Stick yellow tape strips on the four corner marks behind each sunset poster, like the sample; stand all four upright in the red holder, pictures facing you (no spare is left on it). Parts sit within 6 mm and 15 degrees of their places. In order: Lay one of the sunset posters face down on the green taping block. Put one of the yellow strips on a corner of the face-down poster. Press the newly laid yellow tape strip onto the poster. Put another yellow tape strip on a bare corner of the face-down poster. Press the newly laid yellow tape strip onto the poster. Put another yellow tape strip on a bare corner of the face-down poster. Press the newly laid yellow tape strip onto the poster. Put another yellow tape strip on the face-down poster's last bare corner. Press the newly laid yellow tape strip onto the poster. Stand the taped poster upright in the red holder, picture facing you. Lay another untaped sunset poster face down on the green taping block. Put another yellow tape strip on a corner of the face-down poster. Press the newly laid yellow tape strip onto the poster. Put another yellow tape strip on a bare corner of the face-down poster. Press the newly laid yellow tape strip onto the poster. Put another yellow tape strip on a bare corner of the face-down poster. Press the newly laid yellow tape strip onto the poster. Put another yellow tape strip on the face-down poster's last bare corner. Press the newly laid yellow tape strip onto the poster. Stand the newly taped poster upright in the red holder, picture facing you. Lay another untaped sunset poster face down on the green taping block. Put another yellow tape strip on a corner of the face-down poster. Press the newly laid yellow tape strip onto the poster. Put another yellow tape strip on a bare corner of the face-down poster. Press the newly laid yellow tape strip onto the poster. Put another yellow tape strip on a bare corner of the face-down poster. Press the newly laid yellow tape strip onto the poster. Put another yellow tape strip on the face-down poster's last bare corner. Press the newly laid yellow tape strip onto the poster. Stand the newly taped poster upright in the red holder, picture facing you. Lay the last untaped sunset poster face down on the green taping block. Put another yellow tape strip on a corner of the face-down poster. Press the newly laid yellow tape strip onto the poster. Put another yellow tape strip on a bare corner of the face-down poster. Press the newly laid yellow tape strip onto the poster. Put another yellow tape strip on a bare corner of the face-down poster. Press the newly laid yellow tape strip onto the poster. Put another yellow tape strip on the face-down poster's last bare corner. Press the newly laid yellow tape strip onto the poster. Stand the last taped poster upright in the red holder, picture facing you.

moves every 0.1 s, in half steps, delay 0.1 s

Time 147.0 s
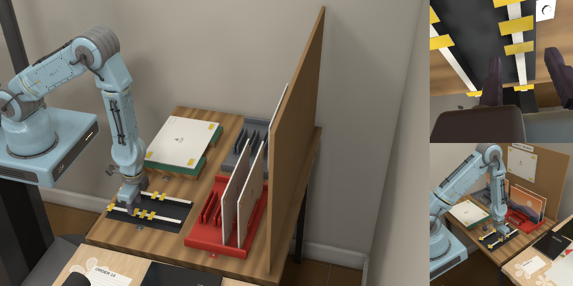C536 R425781556500600500470500405044e416649560

R497528499
R499514498
R500504496
hold
